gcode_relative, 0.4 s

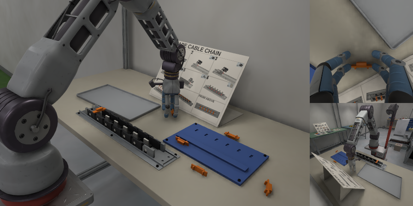R 882 63 860, -1 -1 -100, 62 78 -1, 50, tips 18 -33 147, 18 33 146, -18 35 147, -18 -35 147. Base. Camera 154 -574 1341, 64 64 -42, 71 -70 3

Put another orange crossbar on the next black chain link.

G91 G1 X-16.1 Y7.9 Z42.2 A4.4 B0.5 C-3.5 S51.1
M100 (ring) 0.0 1.3 0.1
